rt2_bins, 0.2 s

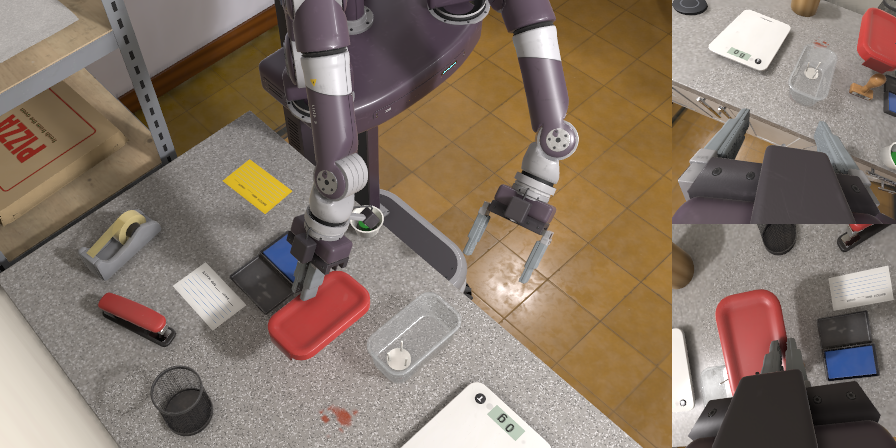R 345 -471 129, 4 -45 -89, -100 -1 -4, 11. L 518 -194 108, 19 -74 -64, -97 -24 0, 94. Camera 912 -819 1233, -46 35 -82, 66 75 -6

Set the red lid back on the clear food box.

0 153 155 126 123 126 125 255 128 128 128 128 128 128 1
